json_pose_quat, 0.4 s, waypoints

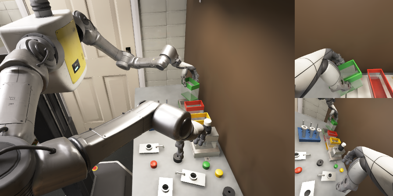R 549 -342 1099, 0 0 -100, 70 71 0, 69, tips 12 8 134, 25 94 136, 7 93 135, -11 94 131. L 686 188 1037, 13 -28 -95, -91 -41 0, 53, tips 13 -16 134, 25 -84 135, 7 -85 136, -11 -85 131. Base. Camera 431 -769 1615, -1 82 -57, 100 -3 -7
{"right": {"position": [0.549, -0.342, 1.099], "rotation": [0.001, 0.380, 0.925, 0.001], "gripper": 0.069, "thumb": [0.012, 0.008, 0.134], "index": [0.025, 0.094, 0.136], "middle": [0.007, 0.093, 0.135], "ring": [-0.011, 0.094, 0.131]}, "left": {"position": [0.686, 0.188, 1.037], "rotation": [0.086, 0.828, -0.539, 0.131], "gripper": 0.053, "thumb": [0.013, -0.016, 0.134], "index": [0.025, -0.084, 0.135], "middle": [0.007, -0.085, 0.136], "ring": [-0.011, -0.085, 0.131]}, "base": [0.000, 0.000, 0.000]}

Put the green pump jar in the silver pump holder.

{"right": {"position": [0.549, -0.343, 1.099], "thumb": [0.011, 0.008, 0.134], "ring": [-0.011, 0.093, 0.131]}, "left": {"position": [0.687, 0.188, 1.028], "rotation": [0.064, 0.901, -0.404, 0.143], "gripper": 0.038, "thumb": [0.014, -0.039, 0.130], "index": [0.024, -0.071, 0.133], "middle": [0.006, -0.077, 0.134], "ring": [-0.010, -0.081, 0.131]}}
